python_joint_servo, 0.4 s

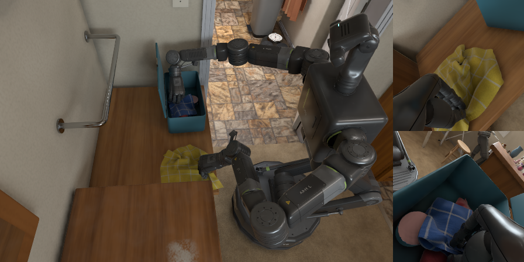R joints 86 30 -88 29 126 -87 -111, 610 -294 46, 7 3 -100, -23 97 2, 11, tips 11 15 125, 20 37 120, 4 44 122, -12 47 121, -27 49 110. L joints 86 37 -105 117 33 -71 89, 470 88 25, 0 0 -100, -99 12 0, 0, tips 13 -40 125, 19 -52 126, 4 -50 126, -13 -47 122, -28 -49 109. Torso joints 197. Base. Camera 544 628 1021, -2 -60 -80, -100 -1 3
right.servo_j([1.494, 0.527, -1.527, 0.501, 2.197, -1.513, -1.940])
right.gripper.move(0.011)
right.move_thumb(0.011, 0.015, 0.125)
right.move_index(0.020, 0.037, 0.120)
right.move_middle(0.004, 0.044, 0.122)
right.move_ring(-0.012, 0.047, 0.121)
right.move_little(-0.027, 0.049, 0.110)
left.servo_j([1.507, 0.641, -1.828, 2.046, 0.571, -1.236, 1.553])
left.gripper.move(0.000)
left.move_thumb(0.013, -0.040, 0.125)
left.move_index(0.019, -0.052, 0.126)
left.move_middle(0.004, -0.050, 0.126)
left.move_ring(-0.013, -0.047, 0.122)
left.move_little(-0.028, -0.049, 0.109)
torso.move(0.197)
base.move(0.000, 0.000, 0.000)

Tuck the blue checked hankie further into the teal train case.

right.servo_j([1.512, 0.542, -1.542, 0.533, 2.170, -1.502, -1.918])
right.move_thumb(0.011, 0.014, 0.125)
right.move_index(0.020, 0.038, 0.121)
right.move_little(-0.028, 0.050, 0.109)
left.move_thumb(0.018, -0.069, 0.112)
left.move_index(0.020, -0.035, 0.119)
left.move_middle(0.005, -0.041, 0.122)
left.move_little(-0.027, -0.049, 0.109)
